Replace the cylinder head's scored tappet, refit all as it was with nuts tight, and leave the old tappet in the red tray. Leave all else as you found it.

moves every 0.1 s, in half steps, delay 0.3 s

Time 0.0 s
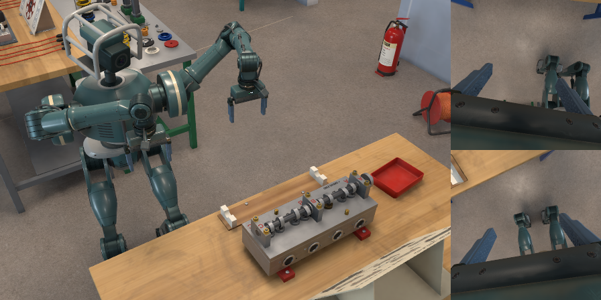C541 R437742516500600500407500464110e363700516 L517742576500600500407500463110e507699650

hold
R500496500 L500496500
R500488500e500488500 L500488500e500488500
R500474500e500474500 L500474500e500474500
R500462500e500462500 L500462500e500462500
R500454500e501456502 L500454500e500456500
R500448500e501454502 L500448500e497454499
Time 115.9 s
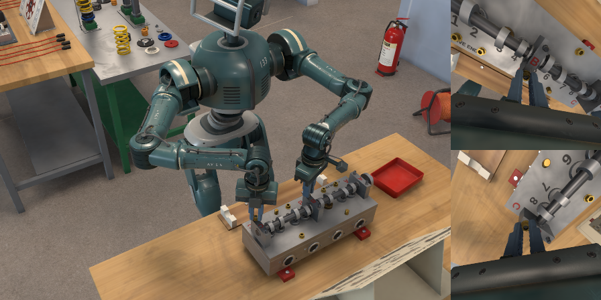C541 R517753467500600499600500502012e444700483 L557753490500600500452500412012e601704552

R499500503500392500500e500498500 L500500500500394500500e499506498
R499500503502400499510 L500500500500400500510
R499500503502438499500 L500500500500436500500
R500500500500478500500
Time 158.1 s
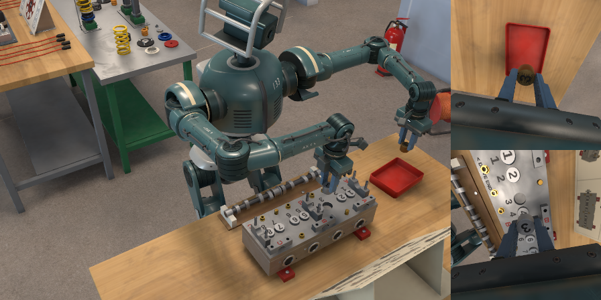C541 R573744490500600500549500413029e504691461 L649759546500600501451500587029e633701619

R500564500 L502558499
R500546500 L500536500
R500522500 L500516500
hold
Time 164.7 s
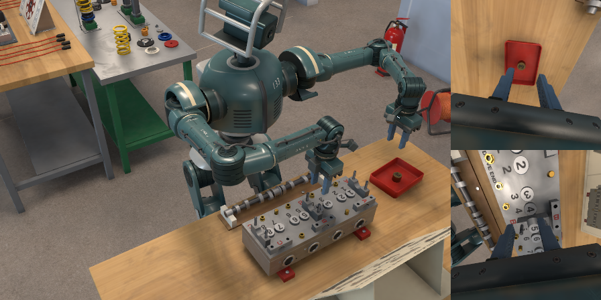C541 R563746489500600500549500413040e494692456 L632746537501600500451500587041e637701610

R432498485 L402500449e516500405
R432500485 L402500449e510500394
R435500486 L401500447
R444500487 L402502449
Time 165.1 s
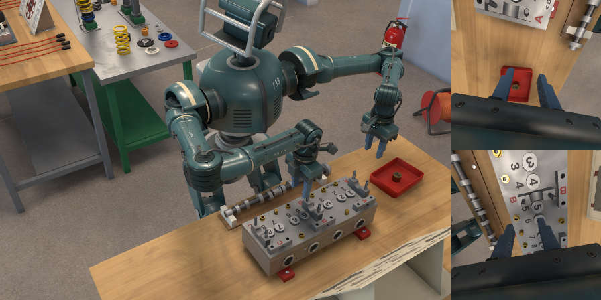C541 R548746486500600500549500413040e479692452 L611747526501600500451500587041e641701591

R453500490 L400502450
R467502493 L405500452
R477504496 L411500454
R483508495 L431502464
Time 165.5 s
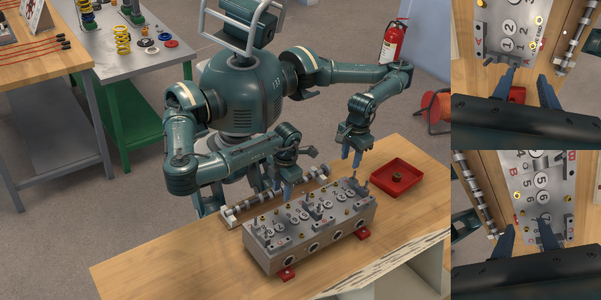C541 R535746483500600500549500413040e466693450 L589747515501600500451500587041e639702566

R488512496 L454504474
R496516500 L473510484e482498468
R498518501 L484518491
R500520500 L492526496
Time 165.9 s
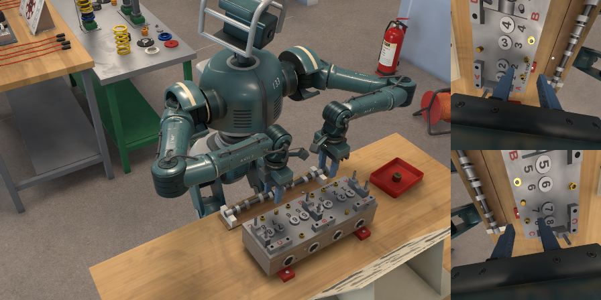C541 R530747482500600500549500413040e462693450 L573747507501600500451500587041e634702550

R500518500 L497528499500500500500
R500512500 L500518500
hold
hold
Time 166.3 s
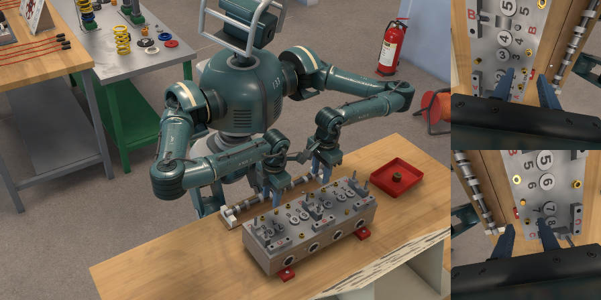C541 R529751482500600500549500413040e461696450 L569751505500600500451500587041e631704546

hold
B496501500
B484503500
B468506500
B455509500
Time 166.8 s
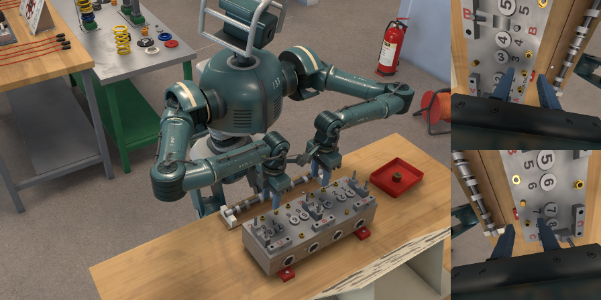C541 R529752482500600500549500413040e461696450 L569753505500600500451500587041e631704546

B448510500
B448510499
B454509499
B466507500
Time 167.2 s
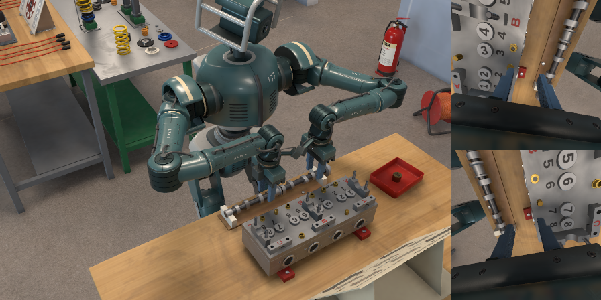C541 R524752496500600500549500413040e456696467 L564753519500600500451500587041e626704563

B483503500
hold
hold
hold
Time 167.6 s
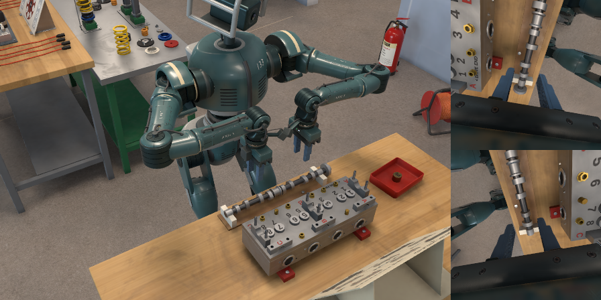C541 R518752514500600500549500413040e451696482 L558752537501600500451500587041e621704577

hold
hold
hold
R500504500 L500504500
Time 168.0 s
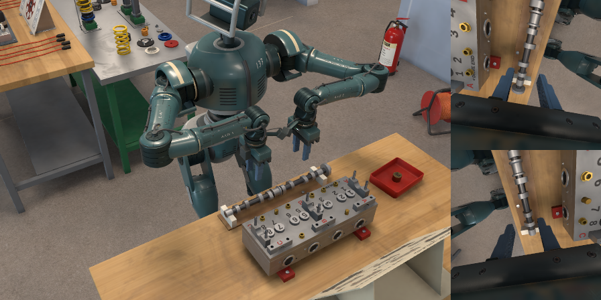C541 R519752513500600500549500413040e451696481 L558753536500600500451500587041e621704577

R500518500 L500518500
R500536500 L500538500
R500560500 L502562499
R500580500 L503580501
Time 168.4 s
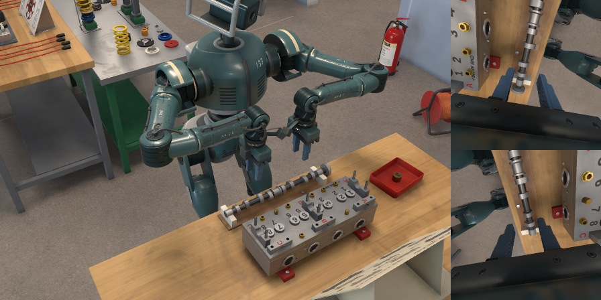C541 R519754513500600500549500413040e451697481 L558754536500600500451500587041e621705577

R500588500 L502588499
R500588500 L500588500
R500584500 L500584500
R500574500e506532504 L502574499
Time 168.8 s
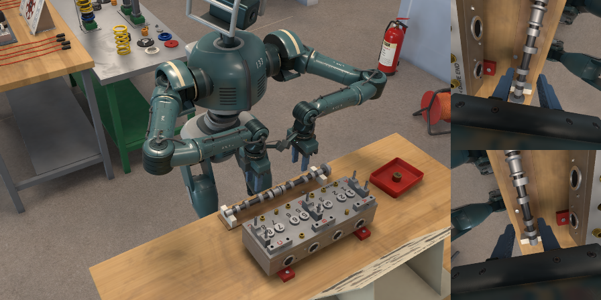C541 R518770514499600500549500413040e451706481 L558770536500600500451500587041e621713578

R500556500 L501554502
R500534500500502500500 L501534502
R499516498 L500516500
hold
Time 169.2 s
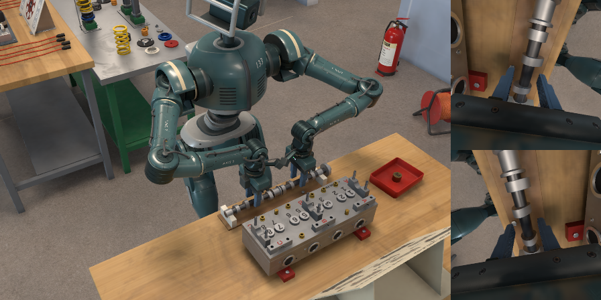C541 R519786514499600500549500413040e453713482 L558786536500600500451500587041e619721579

R500500500
R501500502500500500460 L500500500500500500460
hold
R500500500
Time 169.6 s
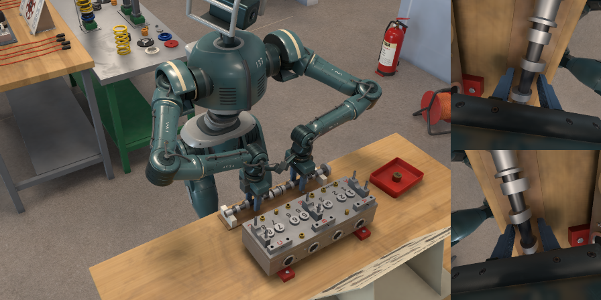C541 R518788513499600500549500413040e453715482 L558788536500600500451500587041e619722580

hold
hold
hold
hold
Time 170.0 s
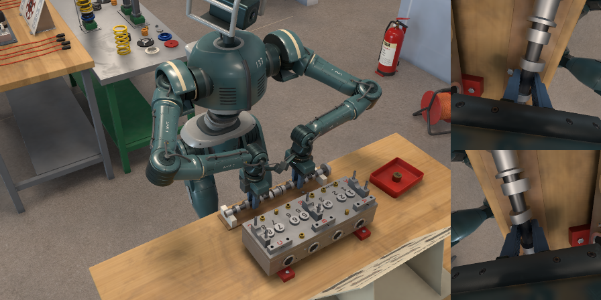C541 R518788514499600500549500413020e453715482 L558788537500600500451500587020e619722580

hold
R500484500 L499484498
R500466500 L499464498
R500434500 L500434500e509462495
R499412503 L498404501
R501398502 L500392500
R500396500 L499394498
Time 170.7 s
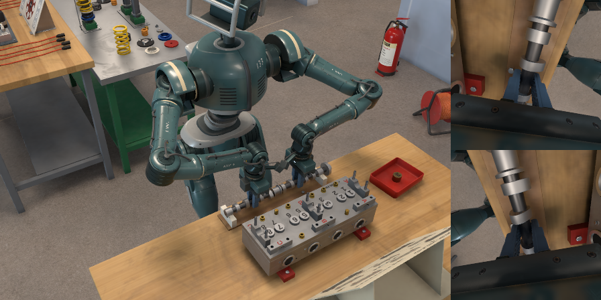C541 R518783513499600500549501413020e452711482 L558784536500600501452500587020e620719579

R501398497e497444499 L500396496e502472495
R505400492e496444500 L503394490e501446491
R517412472e501454502 L515408471e497438491
R530428448e510464503 L527424447e498452488
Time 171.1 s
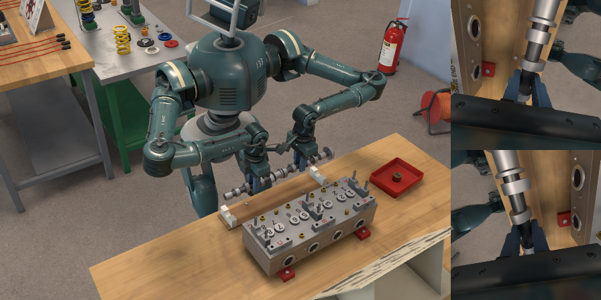C541 R519762513499600500548500412020e451700481 L558763536500600500451500587020e621710578

R544452428e518478502 L539450428e494476483
R550476417499500498500e522494501 L546472417e490488480
R552492415e528502500 L546488412e485494476
R552496415e532502501 L546492412498500501500e479494472
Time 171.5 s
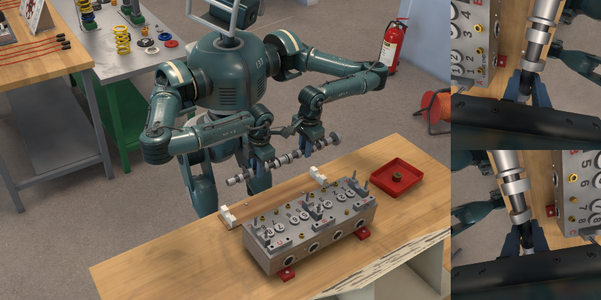C541 R523745505499600500549501413020e453693482 L563746528501600501451500587020e620700575

R550496417e537500503 L545492415e479494467
R548498422e540502504 L543494420e477496468
R538506437e536506504 L533502434e479500472
R528518455e527510503 L522514451e482502479
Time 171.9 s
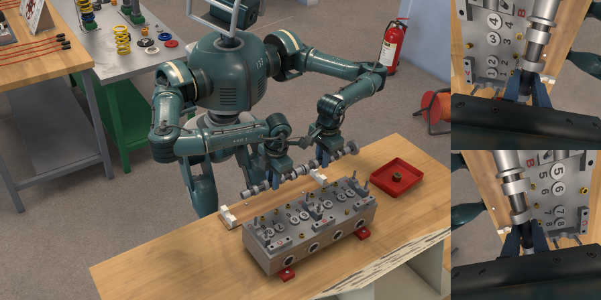C541 R533744487498600501549501413020e460693482 L574744509501600501451499587020e616699569

R518534474e513520501 L512532470
R509548490e506522500 L504544488
R504548499 L499544496
R503538501 L497534499
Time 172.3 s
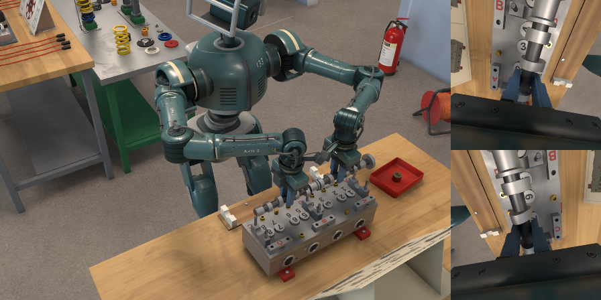C541 R540747474499600500549501413020e467696482 L581747497501600501451500587020e612701564

R501520502 L496516500
L496502501
R501496504
hold
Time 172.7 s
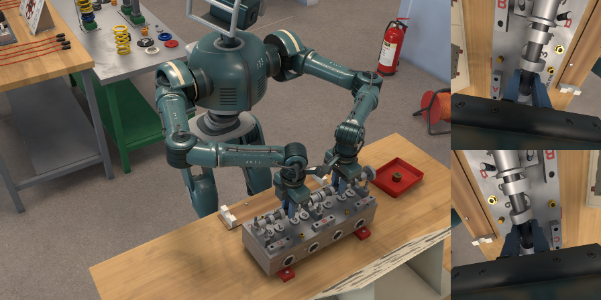C541 R541757473499600500549501413020e467699482 L581757496501600501451500587020e612705564

R501498504 L496494500
R501506502 L498504501
R501516502 L498514501
R501518502 L498516501
R501514502 L498510501
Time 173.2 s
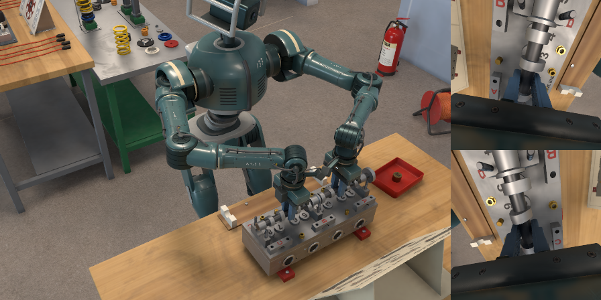C541 R541758473499600500549501413020e467700482 L581758496501600501451500587020e612705564

L498502501
R499498503
hold
hold
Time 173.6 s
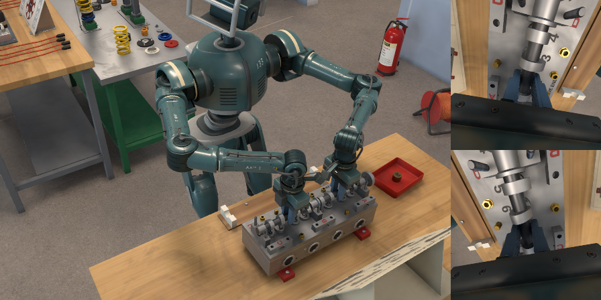C541 R541762473499600500549501413020e467702482 L581762496501600501451500587020e612707564

R501502502 L498498501
R501506502 L498504501
R499504503 L498502501
hold
hold
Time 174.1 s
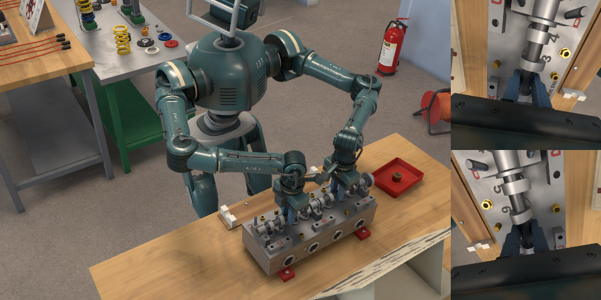C541 R541763473499600500549501413020e467703482 L581763496501600501451500587020e612708564

R501502502499500498520 L499500498498500501520
hold
hold
hold
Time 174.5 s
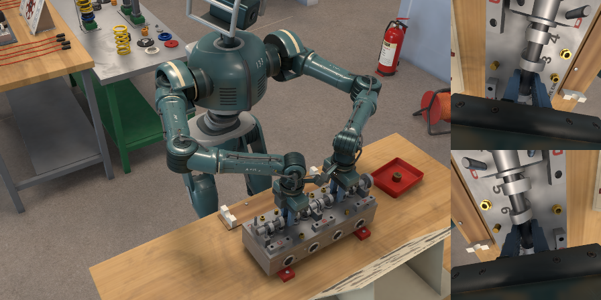C541 R541764473499600500549500413020e467703482 L581764496501600501451500587020e612708565

hold
hold
hold
hold
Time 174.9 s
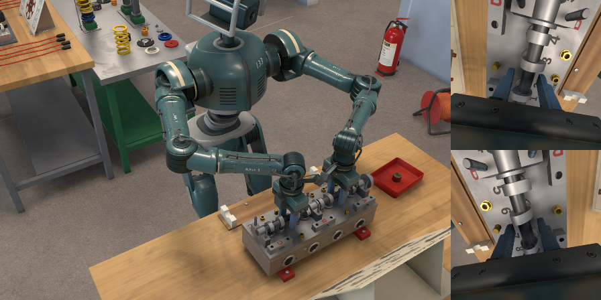C541 R541764473500600499549500413040e467703482 L581764496501600500451501587040e612708565

R500482500 L501482502
R500460500500502500500 L501462502
R500442500500508500500 L500444500500492500500
R497436499500518500500e498462501 L500438500501482502500
R497446492500532500500 L506446498500468500500e501468497
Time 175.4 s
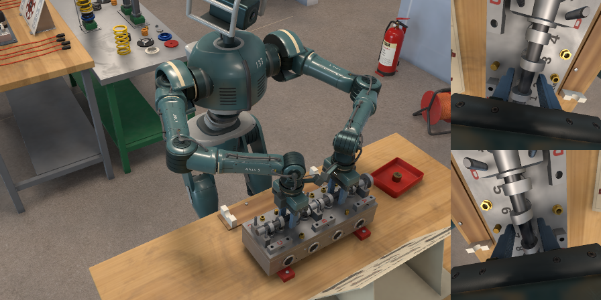C541 R541761473500600500549500413040e467701482 L581761496501600500451501587040e612707565

R495464487500546500540 L515462499502452499540
R491482476502564499540 L528480496502436499540
R485492461502580499540 L540492492500420500540
R483498453501592502540 L548498491500408500537
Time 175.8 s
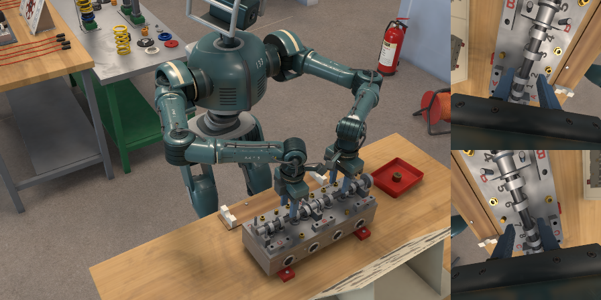C541 R541749472500600499532499405040e466695482 L582750496501600500436501577040e612701564

R481500449501600502500e497496499 L552500491500400500500
R482502447500604500500e496492500 L556502490500396500500
R481508447498604501500 L553508489500398500500
R484526457498584501500 L543526490500416500500
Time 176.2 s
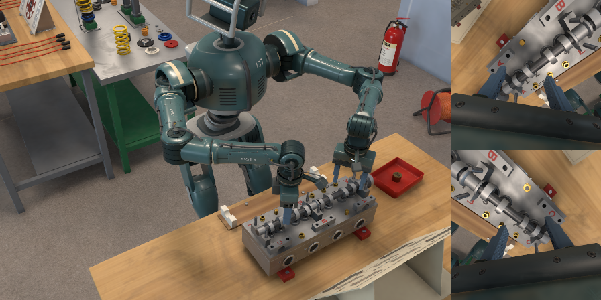C541 R537748464499600500471500404073e465695482 L591748494500600501403500525076e613701565

R489544470500560500500 L531544493499440498500
R494548483500532500500 L516550498499468498500e502518506
R498542494 L506540500e501514504
R501522502 L500522500e501508504
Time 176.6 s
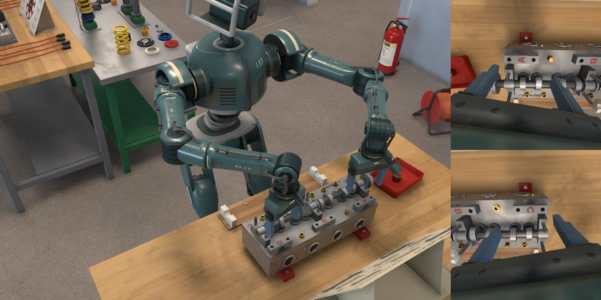C541 R534752454499600500418499443090e464697482 L601752492500600501409500459090e613704566

Le501506502
R500498500
R500498500
L500502500
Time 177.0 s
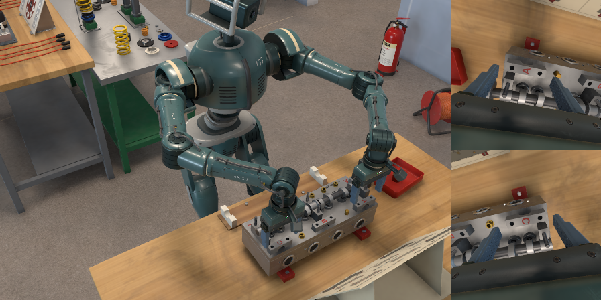C541 R533759453499600500413499451090e464700482 L603759492501600500413501451090e614706566

L500510500
L500520500
L500530500
L499534498
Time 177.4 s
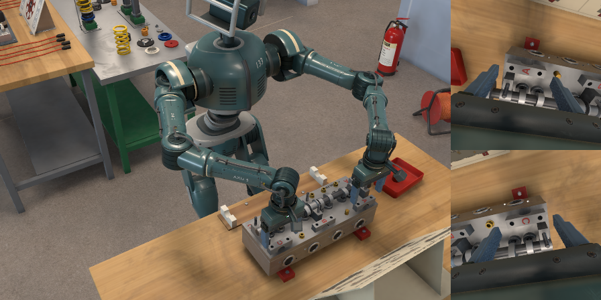C541 R533759453499600500413499451090e464700482 L603759492501600500413501452090e613706566

L499528498
L500520500
hold
hold
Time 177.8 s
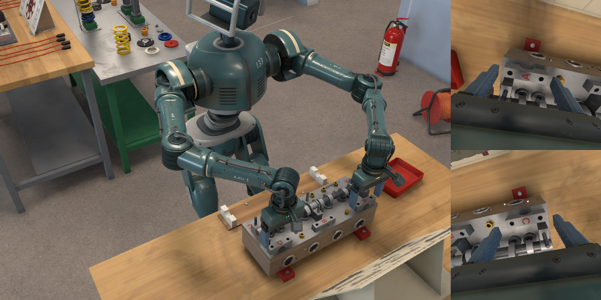C541 R533759453499600500413499451090e464700482 L603765491501600500412501452090e613709566

L502500499500498500460
L500500500500498500460
L500500500500500500460
L500500500500500500460
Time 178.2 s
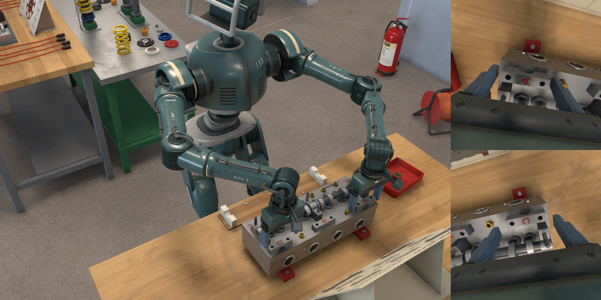C541 R533759453499600500413499451090e464700482 L603767492501600500412501452090e613710566

L500500500500500500490
L500500500500500500490
L500500500500500500490
hold
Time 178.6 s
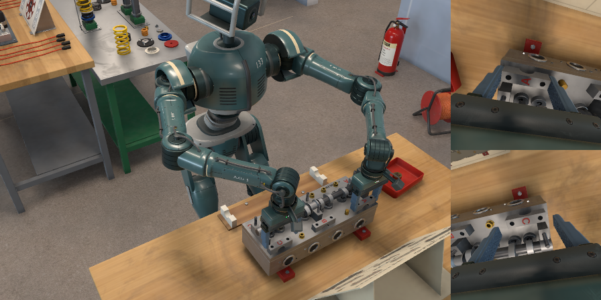C541 R533759453499600500413499451090e464700482 L603767492501600500413501451075e613710566

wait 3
L500484500
L500466500
L500440500e503464497
L498424501
L498424501500504500500
L499438503501508502500
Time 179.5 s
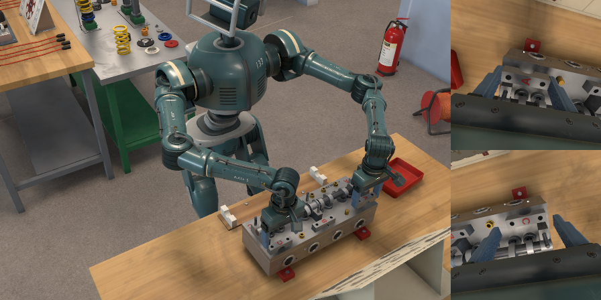C541 R533759453499600500413499451090e464700482 L603760492501600500413501451075e613706566

L500460504501518502500
L499474509500534500500
L499488520500558500500
L500496528500576500500
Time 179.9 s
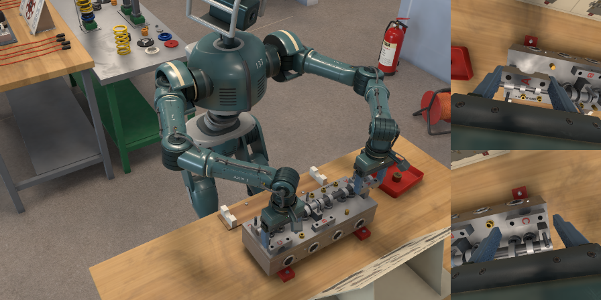C541 R533759453499600500413499451090e464700482 L603747492500600500410500457075e614700566

L500500534500588500500e521500527
L498500535500594500500e521494533
L498500535500596500500
L498500535500596500500
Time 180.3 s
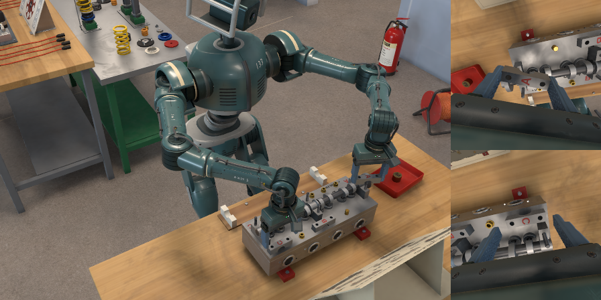C541 R533759453499600500413500451090e464700482 L602745497500600500400500509075e617700571

L497500533500594500500
L498502530502584499500
L499510520502556499500
L499518509500524500500
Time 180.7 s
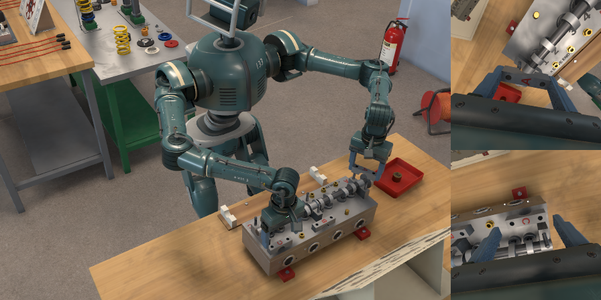C541 R533759453499600500413500451090e464700482 L602745504500600500425501566075e620700576

L501514502
hold
hold
hold
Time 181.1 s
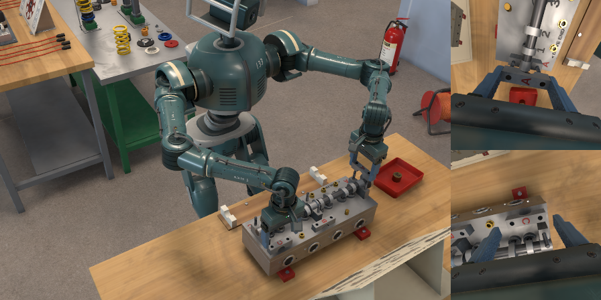C541 R533759453499600500413499451090e464700482 L602748508501600500451500587075e622702579

L500508500
L500516500
L500518500
L499514498e501498502
L500508500
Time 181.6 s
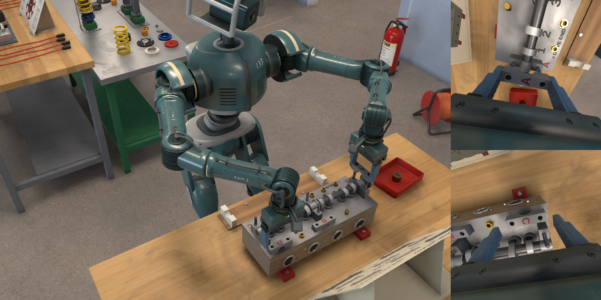C541 R533759453499600500413499451090e464700482 L602750508501600500451500587075e622703580

L500502500
hold
hold
hold
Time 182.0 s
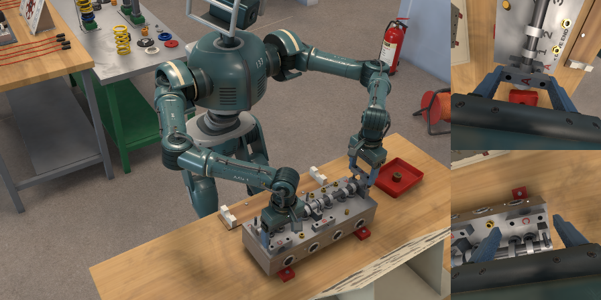C541 R533759453499600500413499451090e464700482 L602752508501600500451500587075e622703580

hold
L500508500
L500520500
L500528500
L500530500
L500524500
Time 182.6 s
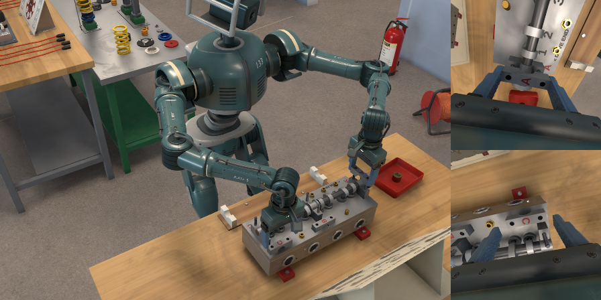C541 R533759453499600500413499451090e464700482 L602754507500600500451500587075e622704580

L500514500
L500506500
hold
hold
